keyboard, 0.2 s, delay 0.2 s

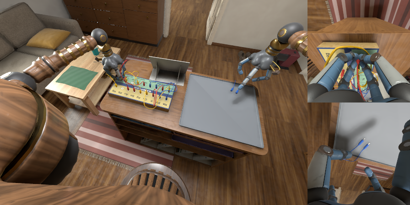R 596 594 593, -6 100 4, -74 -7 67, 62, tips 0 -41 172, 146 0 157, 0 41 172, -146 0 157. L -236 657 647, 18 98 -8, -45 16 88, 5, tips 0 10 178, 13 0 179, 0 -14 178, -11 1 179. Base. Camera 720, 0 83 55, 100 0 0

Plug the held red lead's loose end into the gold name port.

R> d3 f12 k1 e1 l1 L> x5
